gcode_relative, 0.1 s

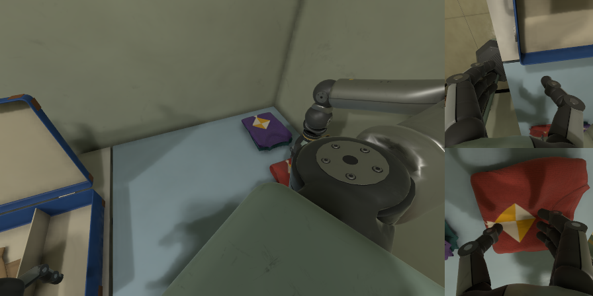R 163 -595 819, -9 4 -99, -89 44 10, 59, tips 0 -38 145, 23 40 146, 0 39 147, -23 40 146. L 369 166 941, 0 -9 -100, 78 -62 5, 79, tips 0 50 145, 23 -47 146, 0 -47 146, -23 -47 147. Base. Head -49 49. Camera 104 -60 1431, 44 -49 -75, -75 -66 0

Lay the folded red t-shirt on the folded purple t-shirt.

T1 G91 G1 X7.2 Y-3.8 Z2.1 A0.6 B1.0 C0.0 S47.4
T1 M100 (thumb) 0.0 3.7 -0.1
T1 M100 (index) 0.0 -3.6 0.0
T1 M100 (middle) 0.0 -3.7 0.0
T1 M100 (ring) 0.0 -3.6 0.0
T2 G91 G1 X0.0 Y0.0 Z0.0 A0.0 B0.0 C0.0 S79.4
